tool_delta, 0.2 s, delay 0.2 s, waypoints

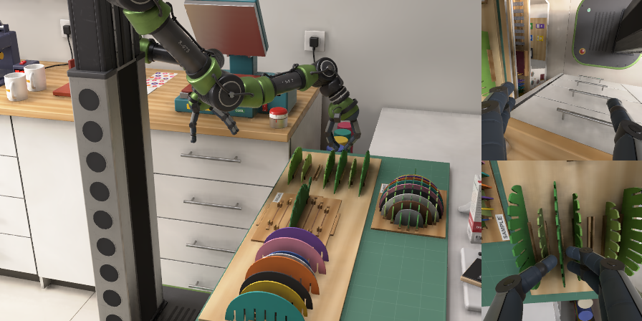R 293 746 1806, 0 100 0, -96 0 29, 12, tips 0 -15 145, 12 14 147, -12 14 147. L -100 748 1927, 29 95 -9, -91 31 28, 126, tips 0 75 145, 12 -74 147, -12 -74 147. Base. Camera 859, -1 40 92, 100 2 0

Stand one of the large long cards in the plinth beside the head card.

R502499522499500500500t500500500i500500500m500500500 L500500500501500501500 B500500500
